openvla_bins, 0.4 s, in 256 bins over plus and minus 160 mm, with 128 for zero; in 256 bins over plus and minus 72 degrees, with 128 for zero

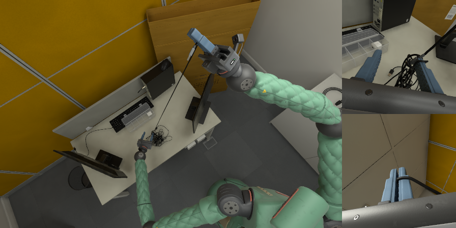R 58 -201 520, -74 -44 -51, -37 -37 85, 3. L -183 165 1673, 24 -75 62, 97 18 -16, 60. Camera 1830, -8 -32 -94

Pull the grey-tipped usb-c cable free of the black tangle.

129 128 124 128 128 128 0 125 124 134 127 128 129 139
